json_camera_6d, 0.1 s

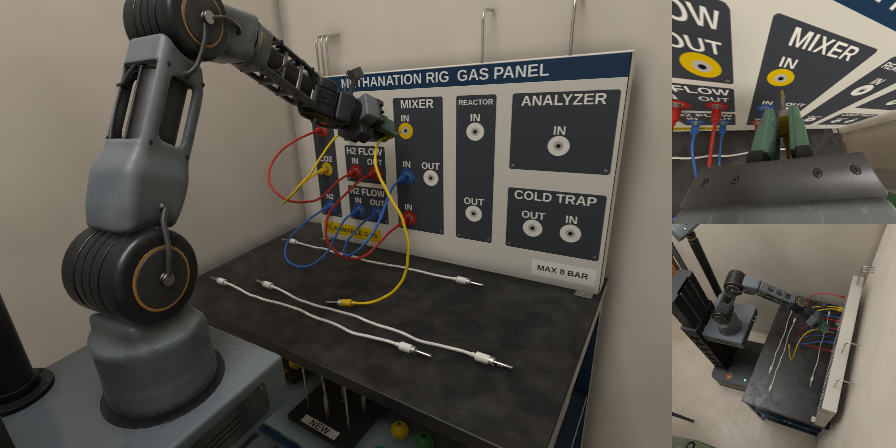R 111 -209 942, 77 18 61, 63 -33 -70, 14. Base. Camera 485, -10 -93 -35
{"arm": {"position": [0.111, -0.209, 0.942], "rotation": [-0.075, -0.925, 0.372, 0.631, -0.333, -0.701], "gripper": 0.014}, "base": [0.000, 0.000, 0.000]}

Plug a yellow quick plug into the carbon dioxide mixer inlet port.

{"arm": {"position": [0.113, -0.211, 0.945], "rotation": [-0.075, -0.925, 0.372, 0.631, -0.333, -0.701], "gripper": 0.000}, "base": [0.000, 0.000, 0.000]}
